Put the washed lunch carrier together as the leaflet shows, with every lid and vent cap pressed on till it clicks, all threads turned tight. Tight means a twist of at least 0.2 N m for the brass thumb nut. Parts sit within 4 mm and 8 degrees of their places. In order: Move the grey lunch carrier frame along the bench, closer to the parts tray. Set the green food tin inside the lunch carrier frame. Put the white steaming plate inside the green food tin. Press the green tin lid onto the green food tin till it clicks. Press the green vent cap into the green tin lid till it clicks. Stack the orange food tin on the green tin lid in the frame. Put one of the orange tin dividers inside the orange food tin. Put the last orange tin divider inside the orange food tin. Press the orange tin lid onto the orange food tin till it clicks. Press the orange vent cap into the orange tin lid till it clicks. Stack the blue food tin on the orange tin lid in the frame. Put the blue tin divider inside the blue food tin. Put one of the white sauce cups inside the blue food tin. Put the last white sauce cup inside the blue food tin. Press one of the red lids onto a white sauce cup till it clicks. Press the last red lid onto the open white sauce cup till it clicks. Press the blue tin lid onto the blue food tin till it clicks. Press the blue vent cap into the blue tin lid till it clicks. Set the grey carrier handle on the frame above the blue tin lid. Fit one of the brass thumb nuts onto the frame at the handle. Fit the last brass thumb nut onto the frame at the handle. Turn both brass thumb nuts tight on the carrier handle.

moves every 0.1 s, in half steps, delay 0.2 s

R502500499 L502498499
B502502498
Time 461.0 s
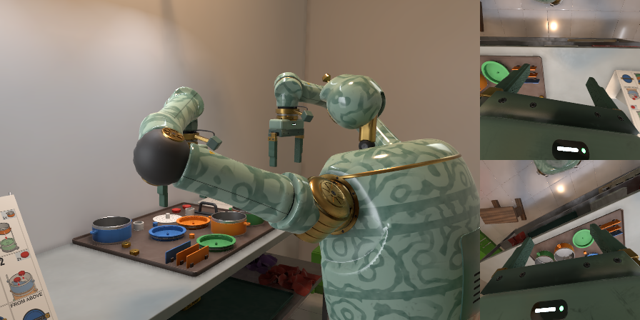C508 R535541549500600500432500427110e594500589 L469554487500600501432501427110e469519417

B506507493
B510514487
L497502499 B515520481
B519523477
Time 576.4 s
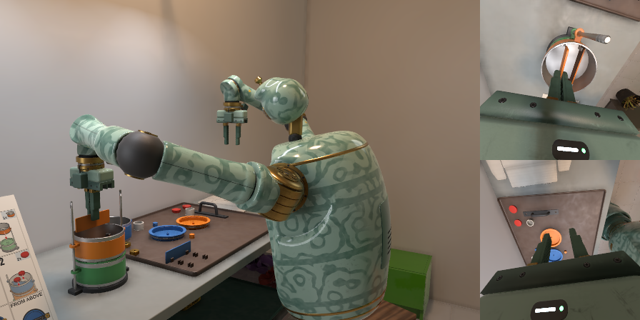C508 R494537648500600500593500464036e557516661 L409571506500600501586500448002e453522448

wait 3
L500500500
L500506500
L500510498
L500510498
L500510498498498502500
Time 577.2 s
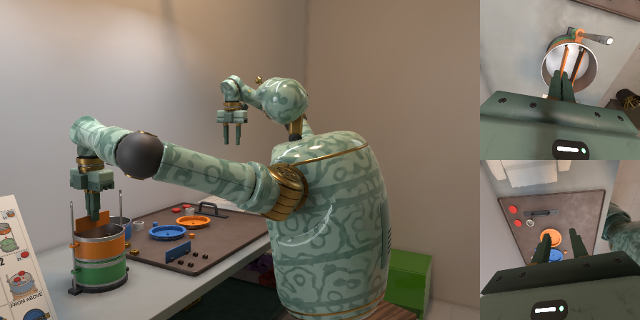C508 R494537648500600500593500464036e557516661 L409572506500600501586500449002e453523448

L500510498
L500510500500500500500
L502510500
L502510500
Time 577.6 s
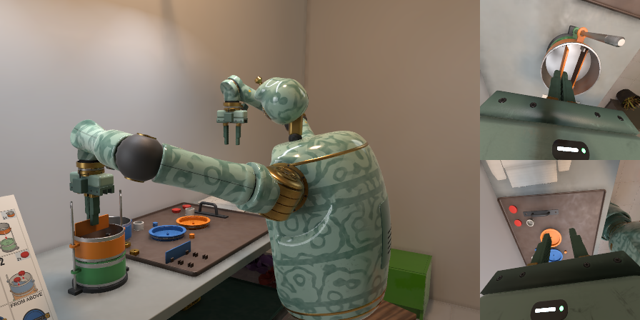C508 R494537648500600500593500464036e557516661 L408574506499600500586501449002e453524448

L502510500
L500510500
L500510500
L502510500
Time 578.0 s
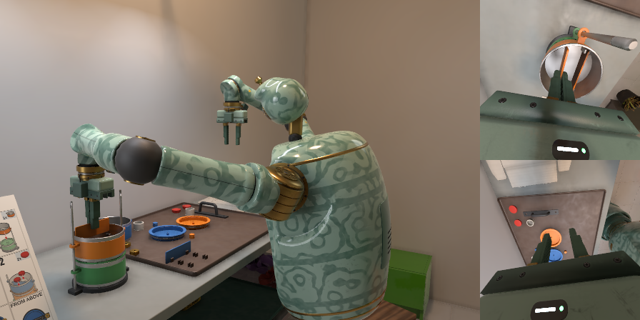C508 R494537648500600500593500464036e557516661 L408577506500600501586501449002e453525448

L502510500
L502510500
L502510500
L500510500
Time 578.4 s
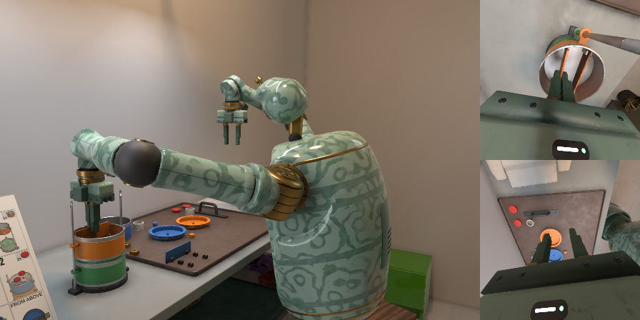C508 R494537648500600500593500464036e557516661 L408580506500600501586500449002e452526447

L500508498
L502508500
L502510500
L500510500
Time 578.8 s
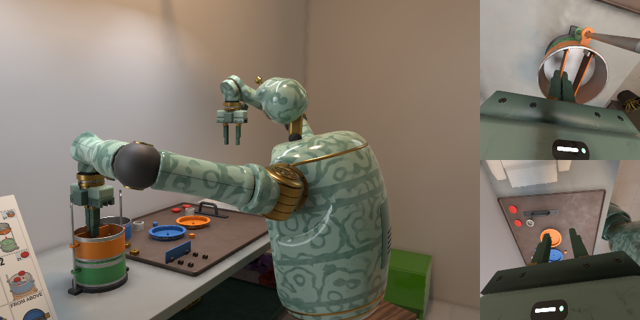C508 R494537648500600500593500464036e557516661 L408582506500600501586500449002e452527447

L500510500
L502510500
L502510500
L502510500
